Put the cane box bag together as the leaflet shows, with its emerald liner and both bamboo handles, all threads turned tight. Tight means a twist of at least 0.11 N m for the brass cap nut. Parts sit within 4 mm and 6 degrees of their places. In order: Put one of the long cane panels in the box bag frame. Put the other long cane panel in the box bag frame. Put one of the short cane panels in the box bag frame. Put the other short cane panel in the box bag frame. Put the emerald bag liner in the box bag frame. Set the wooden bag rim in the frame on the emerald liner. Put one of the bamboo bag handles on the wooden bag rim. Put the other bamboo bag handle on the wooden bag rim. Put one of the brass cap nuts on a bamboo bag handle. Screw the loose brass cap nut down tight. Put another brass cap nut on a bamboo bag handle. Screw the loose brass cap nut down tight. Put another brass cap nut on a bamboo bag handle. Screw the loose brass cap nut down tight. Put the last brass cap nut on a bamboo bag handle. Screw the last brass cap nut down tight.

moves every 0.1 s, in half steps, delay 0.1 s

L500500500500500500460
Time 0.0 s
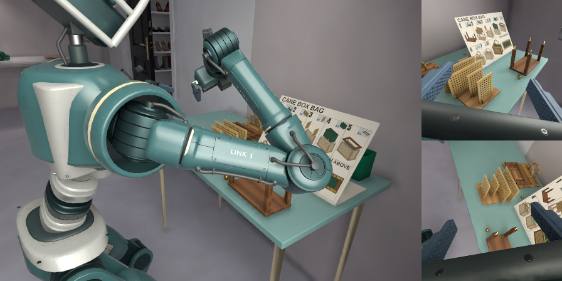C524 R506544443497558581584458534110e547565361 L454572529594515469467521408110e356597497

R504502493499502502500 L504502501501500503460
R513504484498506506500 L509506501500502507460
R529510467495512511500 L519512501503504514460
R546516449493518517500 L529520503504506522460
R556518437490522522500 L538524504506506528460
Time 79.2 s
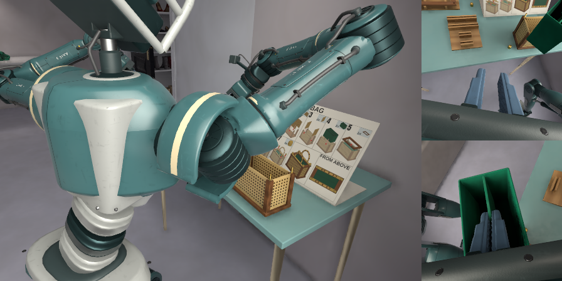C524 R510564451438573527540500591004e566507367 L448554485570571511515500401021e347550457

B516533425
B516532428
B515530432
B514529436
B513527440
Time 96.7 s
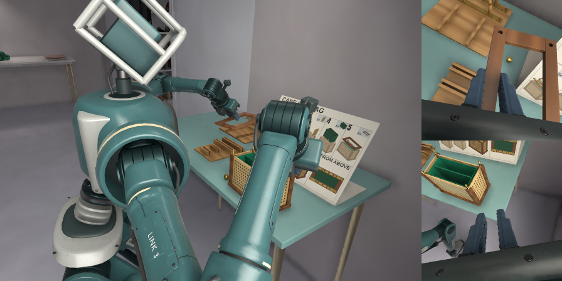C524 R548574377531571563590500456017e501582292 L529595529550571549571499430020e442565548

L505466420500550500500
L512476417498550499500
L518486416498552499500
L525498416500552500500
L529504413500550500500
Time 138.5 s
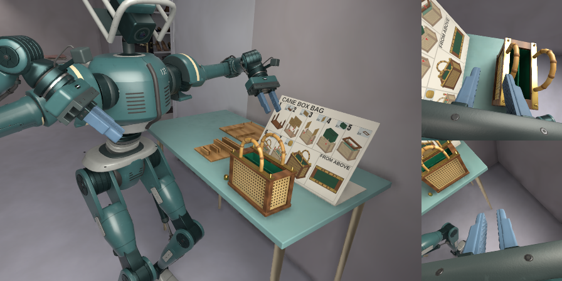C524 R457555372570571508512500401017e360563365 L556569473533570437411501454035e521546580

L509494606496504499500e374448549
L507498608497506498500e390484535
L507500605497506498500
L506504603498506499500
L504512599498506499500
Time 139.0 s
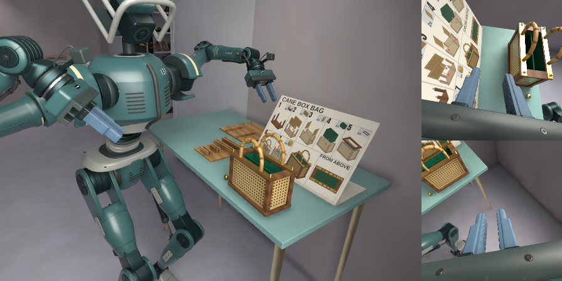C524 R457555371570571508512500401017e360563365 L558568502532567433410500457035e488535593

L504526592498508499500
L504540584498508499500
L503560574498506499500
L503574567498506499500
L503580564498506499500
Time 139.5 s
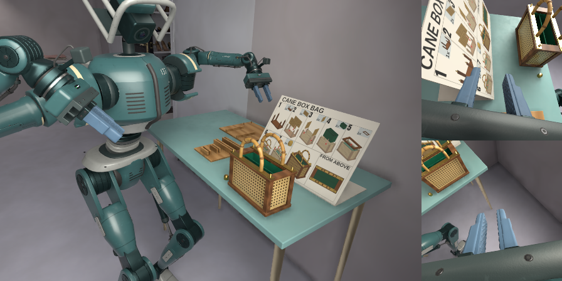C524 R457555371570571508512500401017e360563365 L559577526528565429407500463035e475542596

L504582563498504499500e491540503
L512580558498504499500e506540502
L522574553498504499500
L540566548500504500500
L559556544
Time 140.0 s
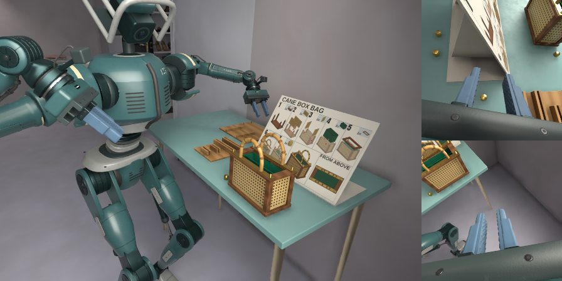C524 R457555372570571508512500401017e360563365 L562598542526562426406500467035e475552596

L576550538
L586542533
L587536524
L583534512
L575528492
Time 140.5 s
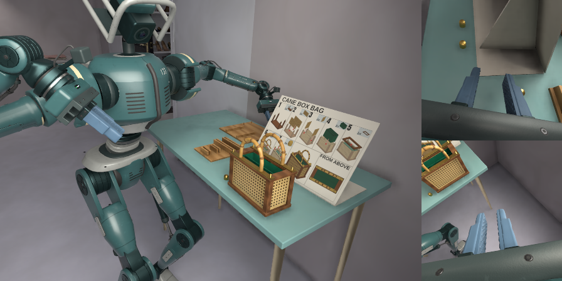C524 R457555371570571508512500401017e360563365 L582611552525562426405500468035e496556593

L567522475
L559518455
L550514439
L547514433501500498500
L545514432
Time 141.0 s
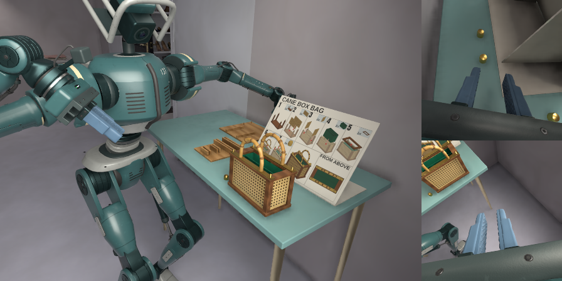C524 R457555371570571508512500401017e360563365 L600617543525562426405500468035e516555583

L546514430
L545512432
L543512432e546504452
Re500498500 L541512434e544512452
L539510442
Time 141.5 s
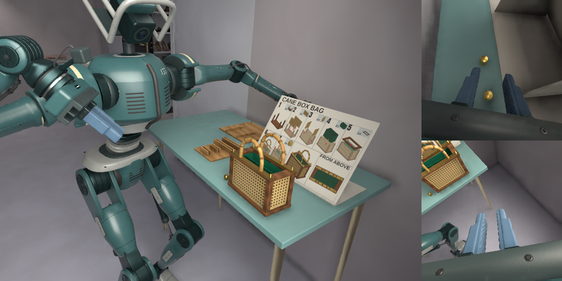C524 R457555371570571508512500401017e360563365 L612620524525562426405500468035e531553571

L531508453
L521506468
L512504482
L506502492
hold
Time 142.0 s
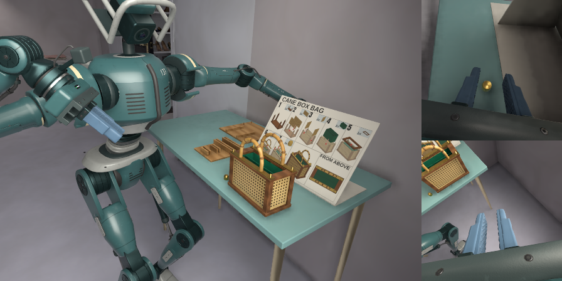C524 R457555371570571508512500401017e360562365 L619622513525562426405500468035e538556561

hold
hold
L500508500e506498492
L499518497
L499530497
L501538498
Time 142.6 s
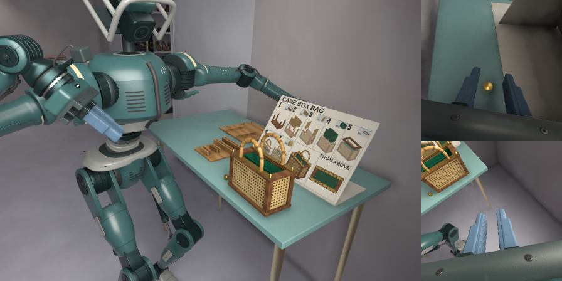C524 R457555371570571508512500401017e360563365 L619624513525562426405500468035e539556560

L499538497
L498536499
L500526500
L500516500
hold
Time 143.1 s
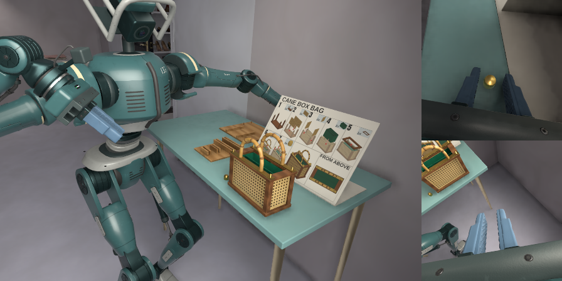C524 R457555371570571508512500401017e360563365 L619633512525562426405500468035e541561556

hold
L502500501500500500465
hold
L500500500
hold
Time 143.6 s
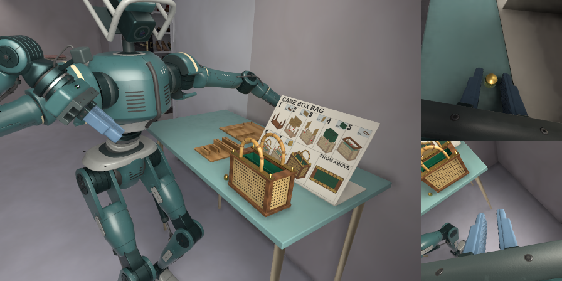C524 R457555371570571508512500401017e360563365 L619634512525562426405500468023e541562555

hold
hold
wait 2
L499488502
L496476507
L486466522
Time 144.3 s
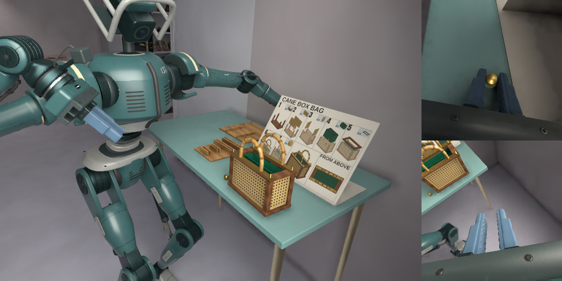C524 R457555371570571508512500401017e360563365 L619633513525562426405500468018e540561556

L473462540
L460464560
L451470573
L450472579
L447474580
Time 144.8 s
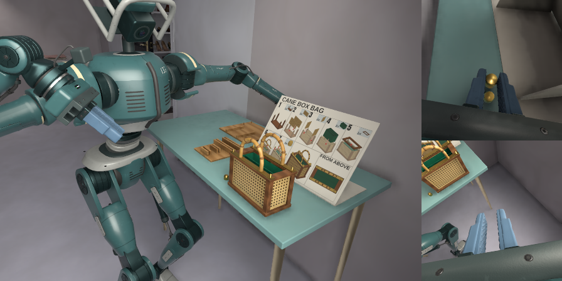C524 R457555371570571508512500401017e360563365 L610624527526562426405501468018e531554570

L447474580
L448474578
L447474573e437496540
L442474562e432498541
L436472542
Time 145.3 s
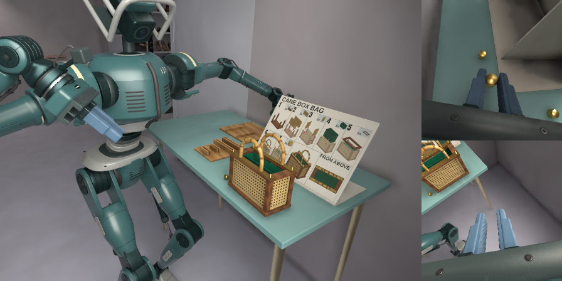C524 R457555371570571508512500401017e360563365 L595617548526562426405501468018e515551584

L431468521499500502500
L423466500
L418464482
L416462471
L418462465
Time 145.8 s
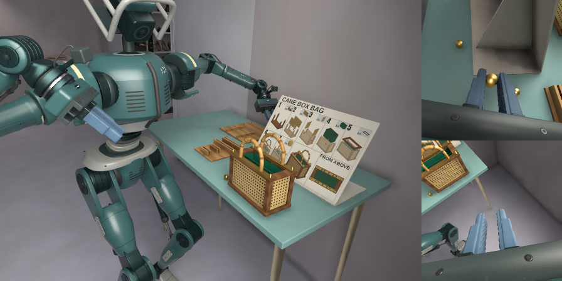C524 R457555371570571508512500401017e360563365 L575608550526562426405500468018e493547594

L427462454500506500500
L439460443500510500500e455482503
L452462427499514502500
L464464414497518501500
L472472405497520501500
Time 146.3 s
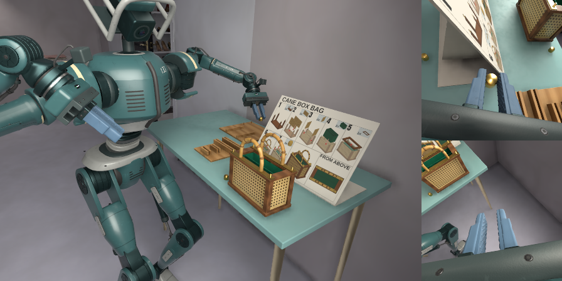C524 R457555371570571508512500401017e360563365 L558597534520563425403500475018e478541596

L475480400500520500500
L475488397500520500500
L474494394498520499500
L474498394498520499500
L473500396500520500500
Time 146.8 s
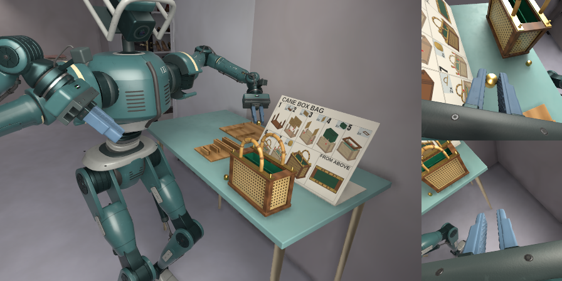C524 R457555371570571508512500401017e360563365 L551593506505562422400501494018e489539594

L475500397499520502500
L475500400499520502500
L478500411498518499500
L481500427498514499500
L487498451500508500500
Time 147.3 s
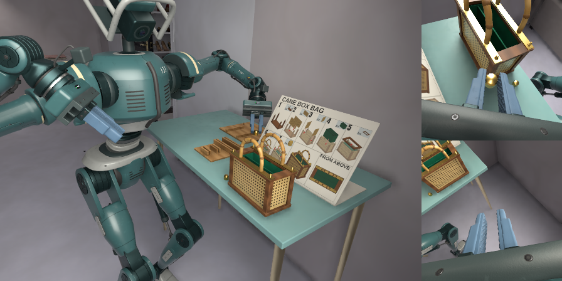C524 R457555371570571508512500401017e360563365 L544593480491562422401500512018e510543587

L493500471500506500500
L496500488
L499500497
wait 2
L500502493
L497504483
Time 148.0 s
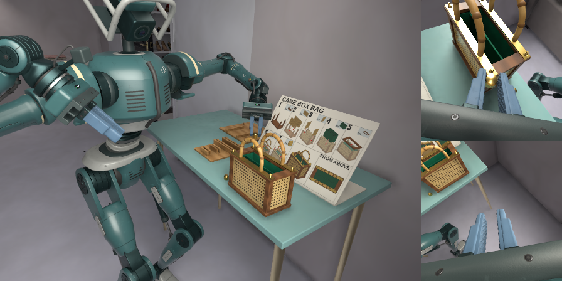C524 R457555371570571508512500401017e360563365 L542593474488562422401501516018e516545583

L493508474
L491510470
L493510474
L495506482
hold
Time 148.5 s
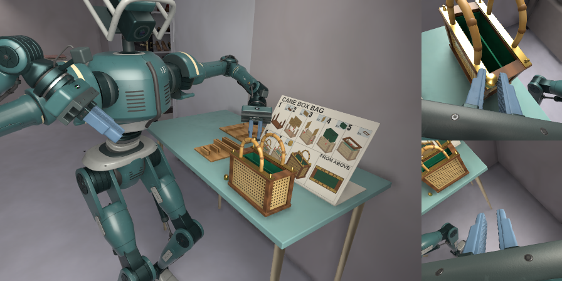C524 R457555371570571508512500401017e360563365 L541595468488562422401500516018e521548580

hold
L500500500
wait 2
L500502500
L500504500
L500506500
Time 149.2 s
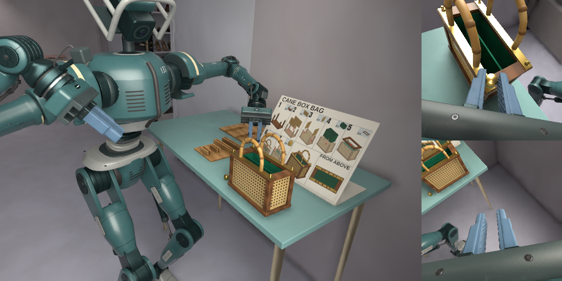C524 R457555371570571508512500401017e360563365 L541596467488562422401501516018e522549579

L500510500
L500510500
L500510500
L500510500
L500512500
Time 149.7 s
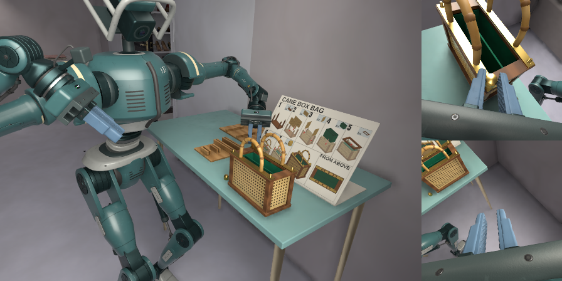C524 R457555371570571508512500401017e360563365 L541598467488562422401501516018e522549579

L500508500
L500500500
hold
hold
hold
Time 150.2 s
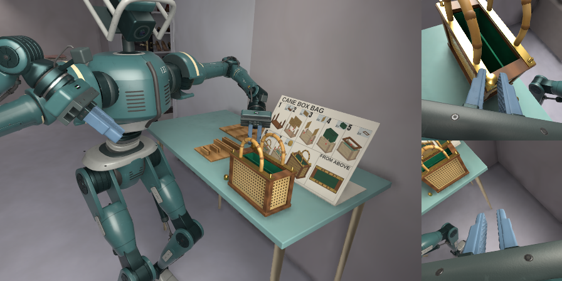C524 R457555371570571508512500401017e360563365 L541599467488562422401501516018e522549579

hold
hold
L500500500500500500510
L500500500500500500508
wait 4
L498500499509496501500
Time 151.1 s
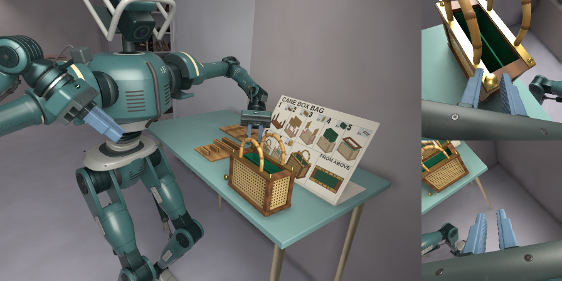C524 R457555371570571508512500401017e360563365 L541599467488562422401501516026e522549579

L500500500516492501500
L501500498523490501500
L501502498531486501500
L501502498535484502500
L500502500534484503500
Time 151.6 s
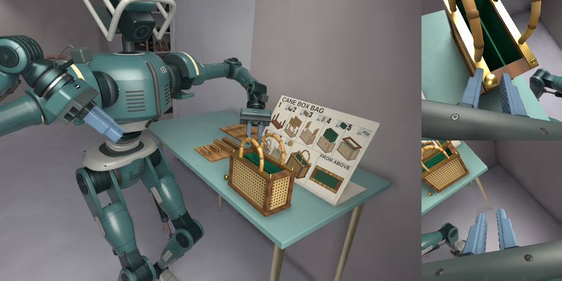C524 R457555371570571508512500401017e360563365 L541599467493574433400498508026e525551576

L502502501534484503500
L502502501535484502500
L502502501535484502500
L499502502535484502500
L499504502535484502500
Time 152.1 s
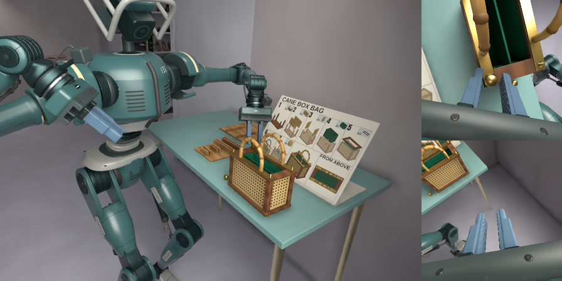C524 R457555371570571508512500401017e360563365 L541600467499591460400495492026e536556564

L499504502535486502500
L501504503532486502500
L501504503532486502500
L499502502528488502500
L499502502521484502500
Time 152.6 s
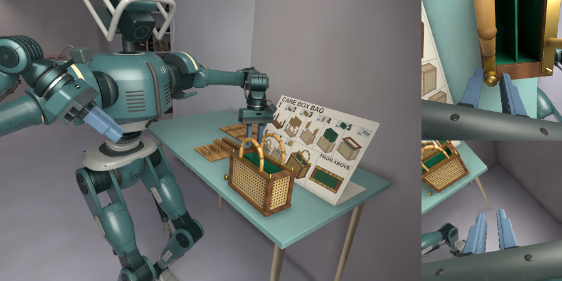C524 R457555371570571508512500401017e360563365 L541601468501599490403498476026e545558548

L499502502511452502500
L500500500503418499500e503494492
L500500500500400500500
L500500500500396500500
L500500500500396500500
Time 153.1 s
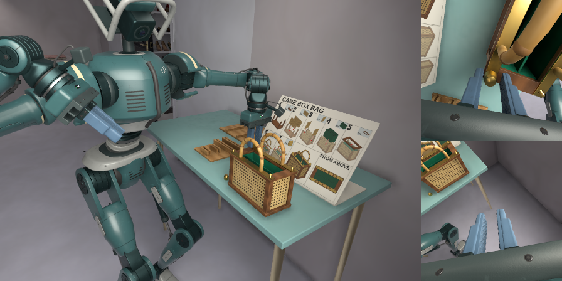C524 R457555371570571508512500401017e360563365 L541601468501600499429500429026e547558542

L500500500500396500500
L500500500500396500500
L500500500500396500500
L500500500500398500500e500496500
L500500500500398500500
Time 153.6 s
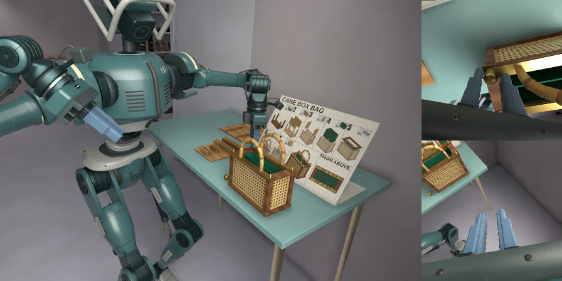C524 R457555371570571508512500401017e360563365 L541601468500600500519500402026e547559542

L500500500500396500500
L500500500500402500500
L500500500500440500500
L500500500500478500500
hold
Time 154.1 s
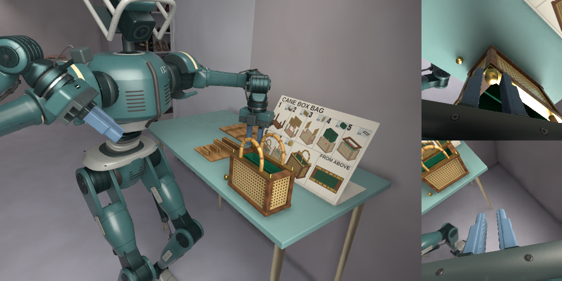C524 R457555371570571508512500401017e360563365 L541601468500600499585500448026e547559542

hold
L500500500500502500488
hold
hold
hold
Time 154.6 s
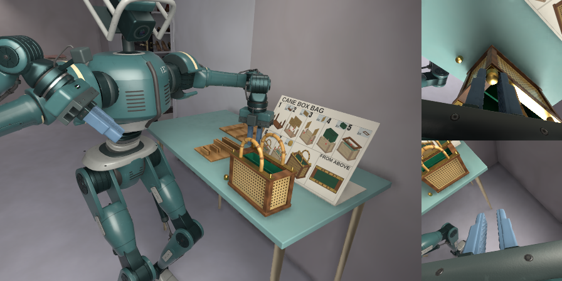C524 R457555371570571508512500401017e360563365 L541601468500600499586500449018e547559542

L500500500500508500500
L500500500500550500495
L500500500500594500500
L500500500500614500500
L501500498500618500500e501494498
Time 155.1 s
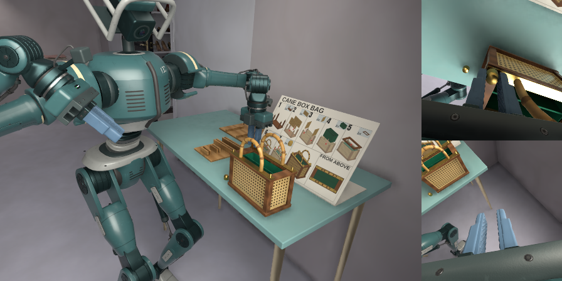C524 R457555371570571508512500401017e360563365 L541601468500600500554500416018e547559542

L501500498500620500500
L501500498500620500500
L501500498500620500500
L499500497498620499500
L499500497500620500500
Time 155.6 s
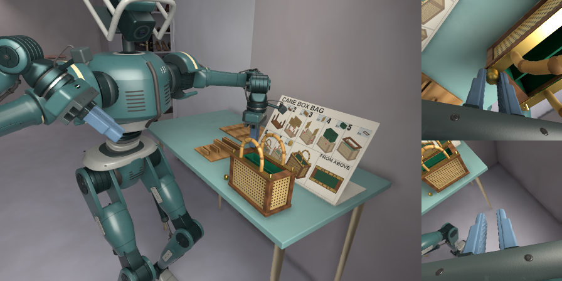C524 R457555372570571508512500401017e360563365 L541601468501600500448500415018e547558542

L499500497500620500500e501490498
L499500497499620502500
L499500497499620502500
L499500497499620502500
L498500499500620500500
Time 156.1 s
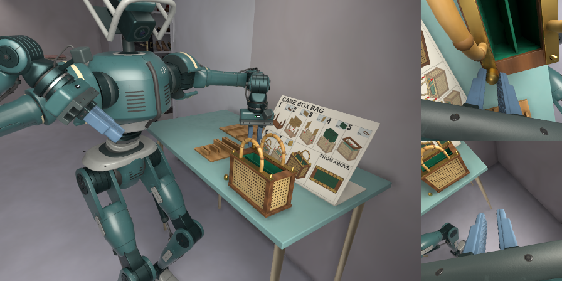C524 R457555371570571508512500401017e360563365 L541601468501600499400501510018e547557543

L498500499500620500500
L498500499500620500500
L498500499500620500500
L498498499500618500500
L499498502500618500500e499492504
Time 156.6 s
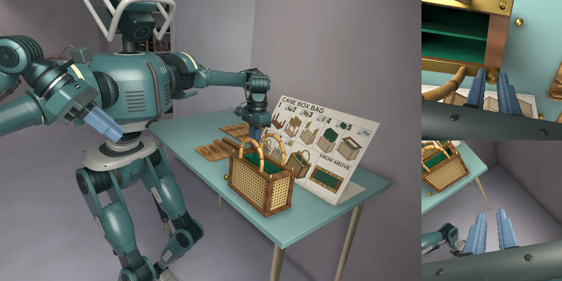C524 R457555371570571508512500401017e360563365 L541601468501600499465501594018e547558543

L499498502500620500500
L499498502502620501500
L500498500502612501510
L500498500500570500507
L499500502500526500500
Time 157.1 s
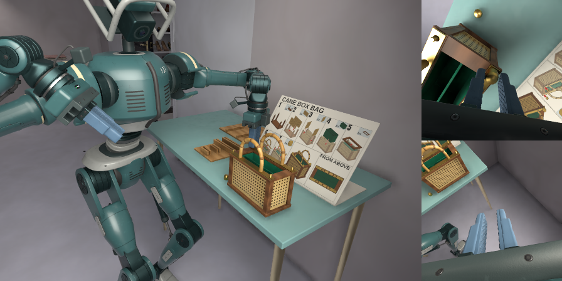C524 R457555371570571508512500401017e360563365 L541601468500600499564501577025e547557543

hold
L500500500500492500500
L500500500500450500500
L500500500500404500500
L500500500500384500500
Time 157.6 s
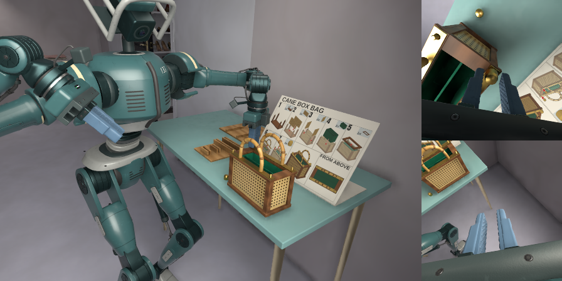C524 R457555371570571508512500401017e360563365 L541601468500600499547501588025e547557543

L500500500500380500500e500496500
L500500500500380500500
L500500500500380500500
L500500500500380500500
L501500498500382500500
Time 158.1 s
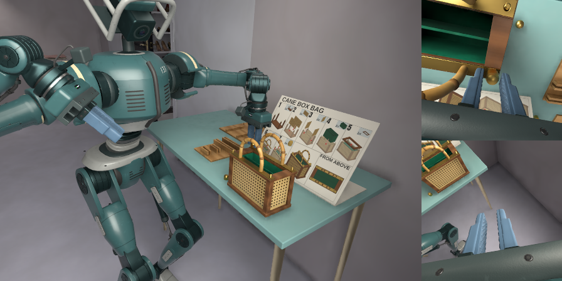C524 R457555371570571508512500401017e360563365 L541601468500600499441501581025e547557543

L500500500500382500500e501496503
L502500501500380500500
L502500501500380500500
L500500500500380500500
L500500500500380500500
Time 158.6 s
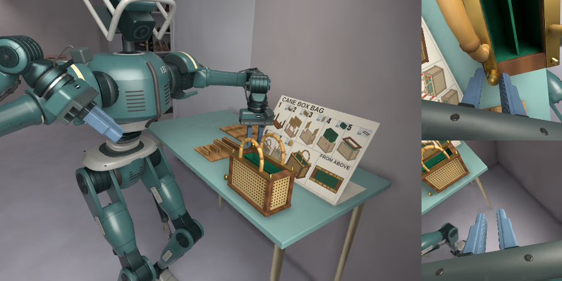C524 R457555371570571508512500401017e360563365 L541601468501600499401500483025e547557543

L500500500500380500500
L500500500500380500500
L500500500500380500500e501496503
L500500500500382500500
L500500500500382500500
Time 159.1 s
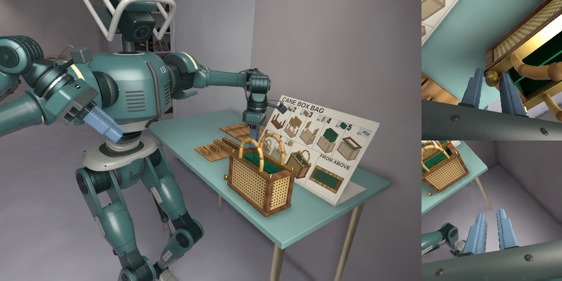C524 R457555371570571508512500401017e360563365 L541601468500600499473499404025e547558542

L500500500500380500500
L500500500500380500500
L500500500500380500500
L500500500500388500500e500496500
L500500500500430500500
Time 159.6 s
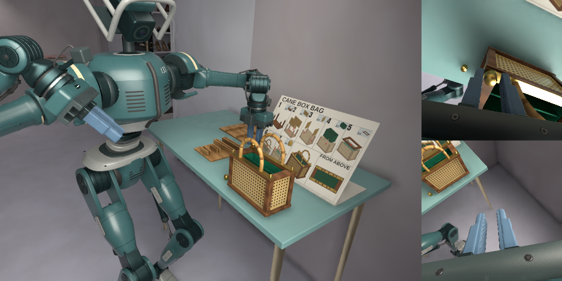C524 R457555371570571508512500401017e360563365 L541601468500600499574499433025e547559542

hold
hold
hold
L500500500500500500489
hold
hold
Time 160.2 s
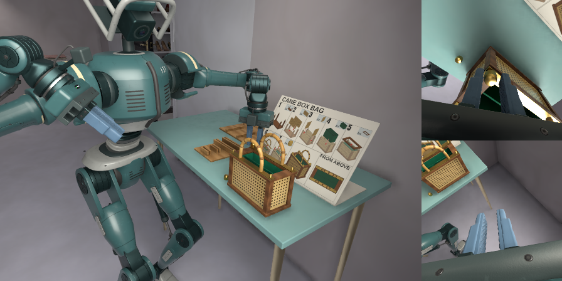C524 R457555371570571508512500401017e360563365 L541601468500600499586499449021e547558542

hold
L500500500500526500500
L500500500500574500496
L500500500500608500500
L500500500500618500500
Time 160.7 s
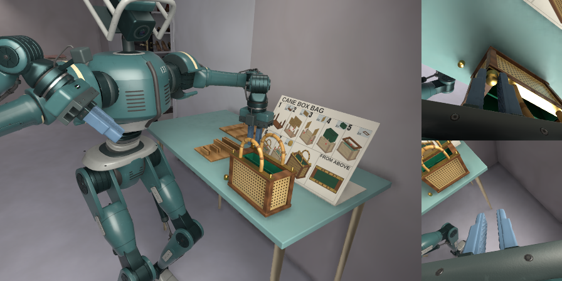C524 R457555371570571508512500401017e360563365 L541601468500600499571499429018e547558543

L500500500500620500500
L500500500500620500500
L500500500500620500500e501494496
L500500500500618500500
L500500500500618500500
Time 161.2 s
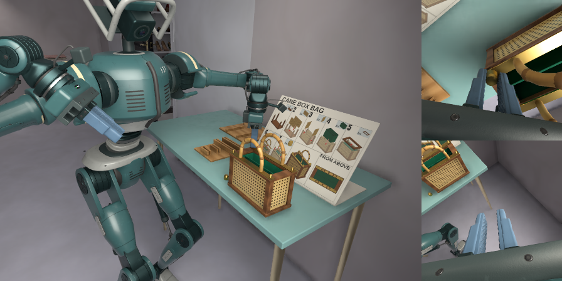C524 R457555371570571508512500401017e360563365 L541601468500600499468499405018e547558542

L500500500500620500500
L500500500500620500500
L500498500500620500500
L502498501500620500500e501490503
L502498501500620500500
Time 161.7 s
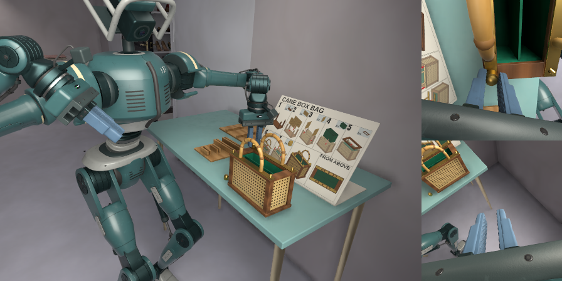C524 R457555371570571508512500401017e360563365 L541601468500600499401500487018e547558542

L500498500500620500500
L500498500500620500500
L500498500498618499500
L500498500500620500500
L500498500500620500500
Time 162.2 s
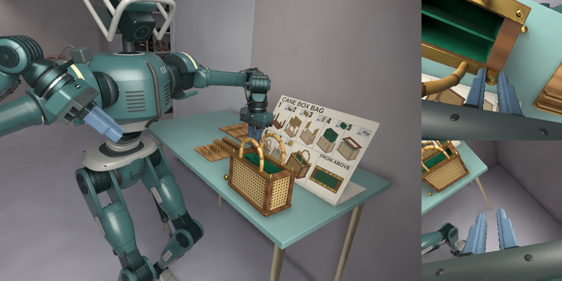C524 R457555371570571508512500401017e360563365 L541601468501600499445501584018e547557543

L498498499500620500500
L498498499500620500500e501494503
L498498499500620500500
L500498500500592500510
L501498498500544500507
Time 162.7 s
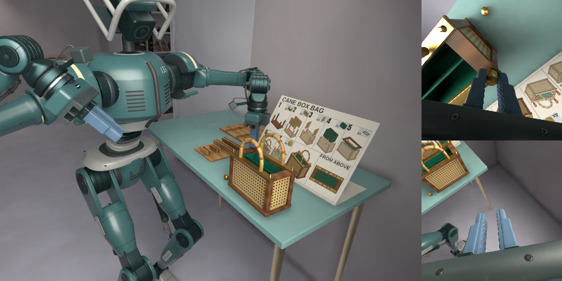C524 R457555371570571508512500401017e360563365 L541601468500600499552501586018e547557543

L500500500500512500500
hold
L500502500500472500500
L500500500500424500500
L500500500500392500500
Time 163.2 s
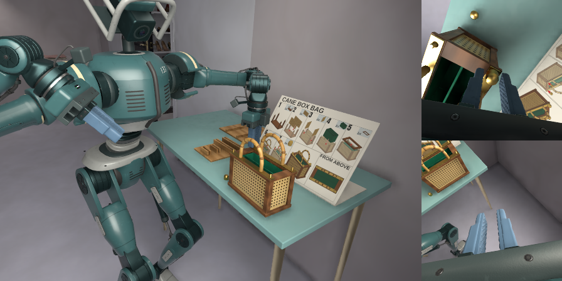C524 R457555371570571508512500401017e360563365 L541601468500600499562501579025e547557543

L500500500500382500500
L500500500500380500500e501496503
L500500500500380500500
L500500500500382500500
L500500500500380500500
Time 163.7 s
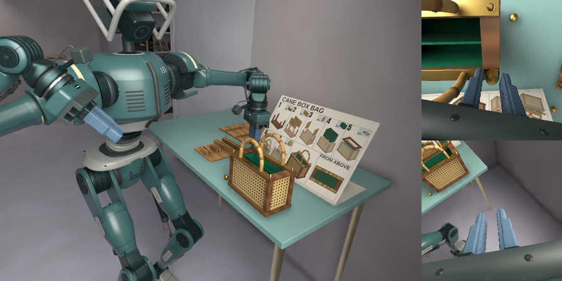C524 R457555371570571508512500401017e360563365 L541601468501600499461501592025e547557543

L500500500500380500500
L500500500500382500500
L500500500500380500500e501494503
L500500500500380500500
L500500500500380500500
